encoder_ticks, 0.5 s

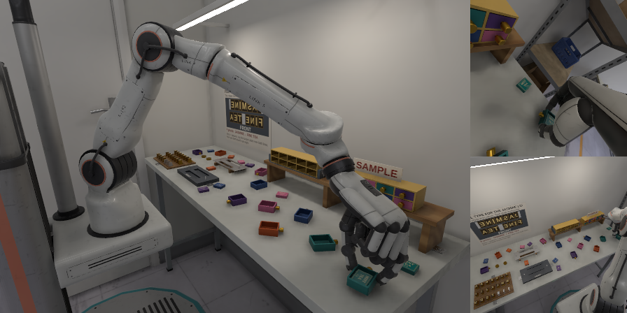R joints 49 28 96 -60 45 51, 419 -563 31, -21 -4 -98, 15 -99 1, 18, tips 21 39 176, 22 95 178, 9 61 93, -14 58 83, -30 58 75. Torso joints 339. Base. Camera -42 -792 405, 53 80 -28, 82 -57 -4
2604,2362,3139,1364,2558,2628,18,21,39,176,22,95,178,9,61,93,-14,58,83,-30,58,75,339,0,0,2048

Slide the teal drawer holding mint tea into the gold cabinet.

2583,2202,3308,1536,2356,2356,4,23,55,172,24,79,174,9,64,89,-14,60,80,-30,59,73,339,0,0,2048
